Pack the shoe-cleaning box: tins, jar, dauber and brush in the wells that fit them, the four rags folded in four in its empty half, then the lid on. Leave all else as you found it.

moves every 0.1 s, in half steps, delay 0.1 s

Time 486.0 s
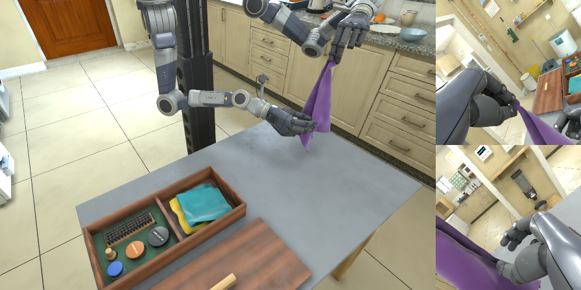C540 R572616415598521507507500400022t515528624i524565625m506566625r490540566l479539559e449624465 L581566421471585456547553571000t515456625i524448626m506452626r490457556l478458551e600587518

hold
hold
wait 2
R498500494
R501500489
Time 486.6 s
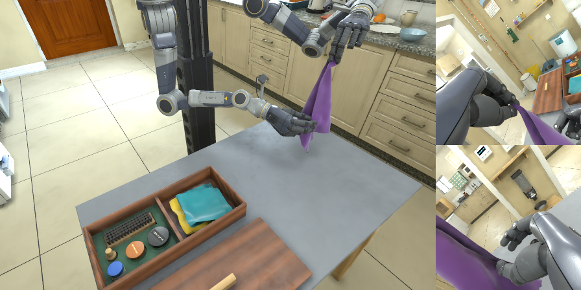C540 R572616415598521507507500400022t515528624i524565625m506566625r490540566l479539559e449624465 L581566421471585456547553571000t515456625i524448626m506452626r490457556l478458551e600587518

R502500489
R501500491
R502502493
R503504495
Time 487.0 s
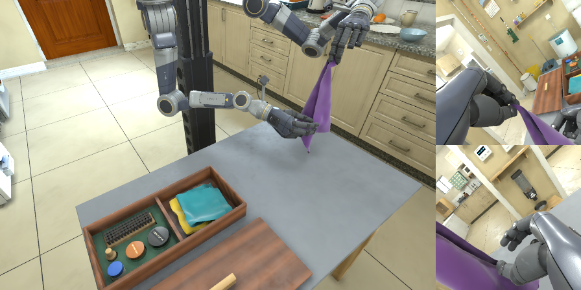C540 R573616412598521507507500400022t515528624i524565625m506566625r490540566l479539559e450623463 L581566421471585456547553571000t515456625i524448626m506452626r490457556l478458551e600587518

R503506497
R503506497
R504506499
R504506499
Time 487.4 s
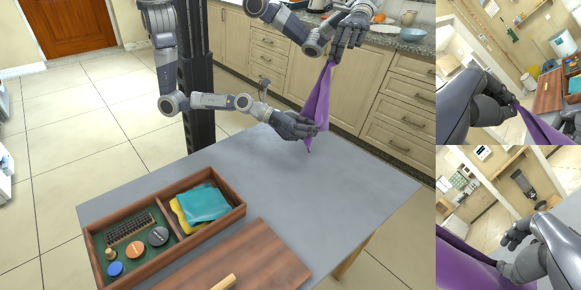C540 R574618411598521507507500400022t515528624i524565625m506566625r490540566l479539559e451623462 L581566421471585456547553571000t515456625i524448626m506452626r490457556l478458551e600587518

R503506497
R503506497
hold
hold
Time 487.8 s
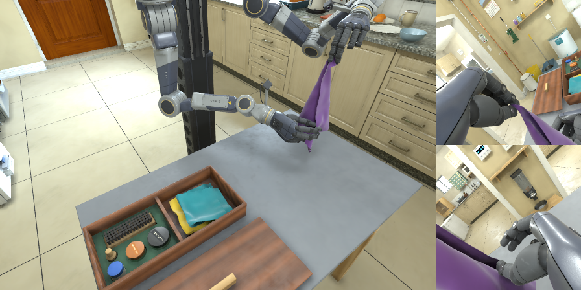C540 R575619410598520507507500400022t515528624i524565625m506566625r490540566l479539559e452623461 L581566421471585456547553571000t515456625i524448626m506452626r490457556l478458551e600587518

hold
R508502506500492500500
R518506511500484500500
R520506510500482500500
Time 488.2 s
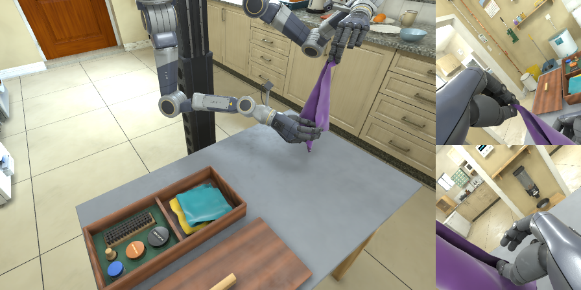C540 R578620412597520513513500401022t515528624i524565625m506566625r490540566l479539559e452622458 L581566421471585456547553571000t515456625i524448626m506452626r490457556l478458551e600587518

R518506511500484500500
R511502507500490500500
hold
hold
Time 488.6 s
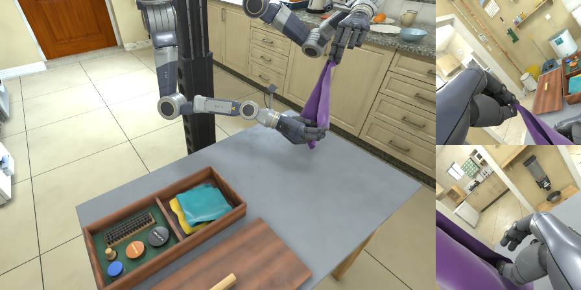C540 R580621413596521520521500402022t515528624i524565625m506566625r490540566l479539559e452621453 L581566421471585456547553571000t515456625i524448626m506452626r490457556l478458551e600587518

R496498501
hold
hold
hold
hold
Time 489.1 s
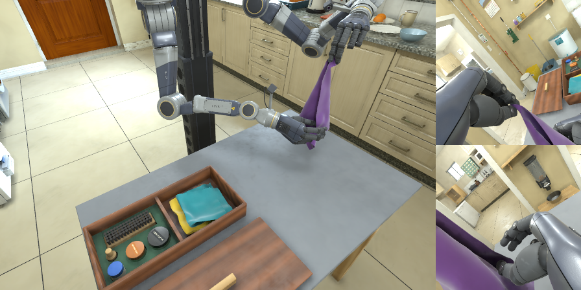C540 R580621413596521520521500402022t515528624i524565625m506566625r490540566l479539559e452621453 L581566421471585456547553571000t515456625i524448626m506452626r490457556l478458551e600587518

hold
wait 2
R503504503
R509508508
hold
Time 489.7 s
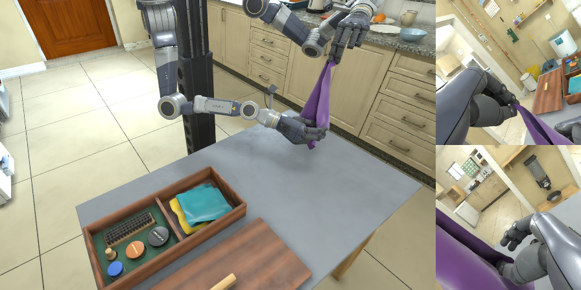C540 R582622414596521520521500402022t515528624i524565625m506566625r490540566l479539559e453621453 L581566421471585456547553571000t515456625i524448626m506452626r490457556l478458551e600587518

hold
hold
hold
hold
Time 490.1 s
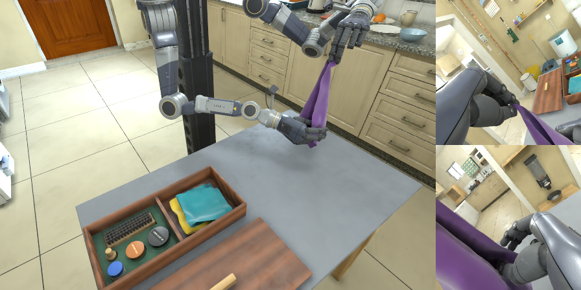C540 R582622414596521520521500402022t515528624i524565625m506566625r490540566l479539559e454621454 L581566421471585456547553571000t515456625i524448626m506452626r490457556l478458551e600587518

R497500503t500504500i500496500m500496500
R497500505t500505500
R497498505t500505500i500495500m500495500
R497498505t500504500i500495500m500495500
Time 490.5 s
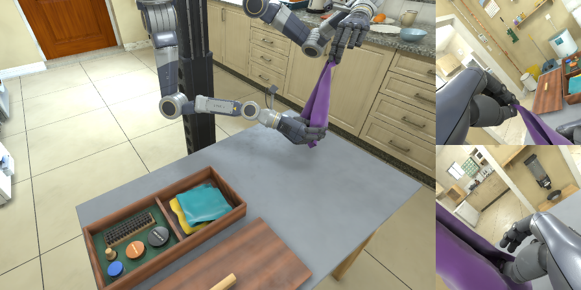C540 R582622415596521520521500402013t515533624i524561625m506561625r490540566l479539559e453621454 L581566421471585456547553571000t515456625i524448626m506452626r490457556l478458551e600587518

R496498506t500504500i500495500m500495500
R496498506t500504500i500495500m500495500
R497498505t500504500i500495500m500495500
R497498505t500504500i500495500m500495500
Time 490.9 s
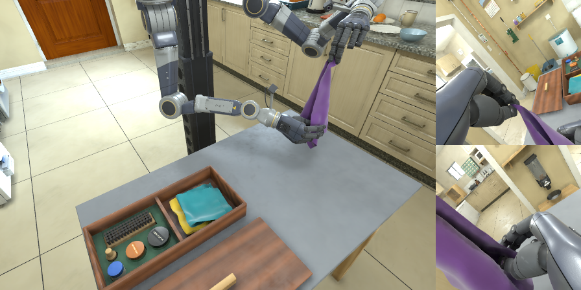C540 R582622416596521520521500402002t515538624i524555626m506555625r490540566l479539559e453621455 L581566421471585456547553571000t515456625i524448626m506452626r490457556l478458551e600587518

Rt500504500i500495500m500495500
Rt500504500i500494499m500495500
Rt500506500i499494499m500494500
hold
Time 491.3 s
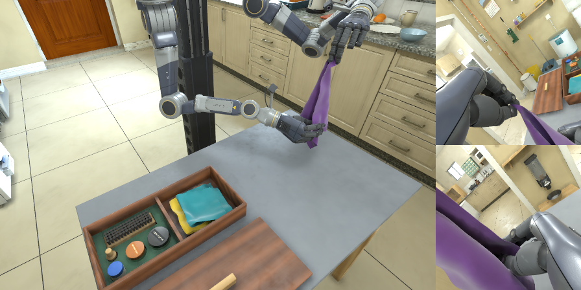C540 R581622416596521520521500402000t515538626i525550626m507551627r490540566l479539559e453621455 L581566421471585456547553571000t515456625i524448626m506452626r490457556l478458551e600587518

Rt500510497m499495497r500500499
Rt501517494i498493497m499492495r500500497l500500498
Rt501521492i497491496m499490494l501500497
Rt501521493i497492497r500500497
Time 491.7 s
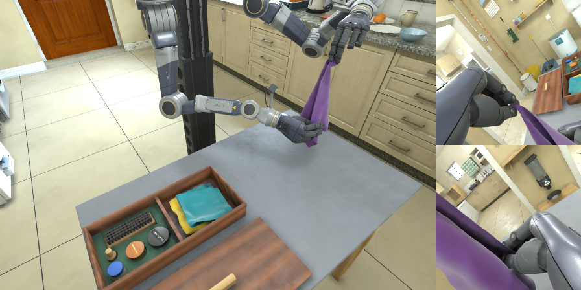C540 R581622416596521520521500402000t515539626i524547625m508549626r490540564l479539558e453621455 L581566421471585456547553571000t515456625i524448626m506452626r490457556l478458551e600587518

Rr500500497l501501497
Rr500500497
Rr500500497l500500498
Rr500500497l500500498
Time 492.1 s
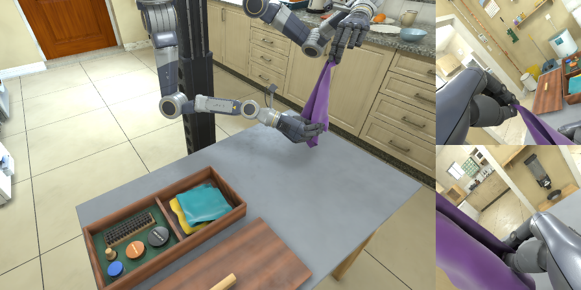C540 R581622416596521520521500402000t516539626i524548625m509550626r490540561l479540555e453621455 L581566421471585456547553571000t515456625i524448626m506452626r490457556l478458551e600587518

Rl500500498
Rr500501498l500501498
Rr500501498
R489492493499498504500l500501499 L497500505502498499500
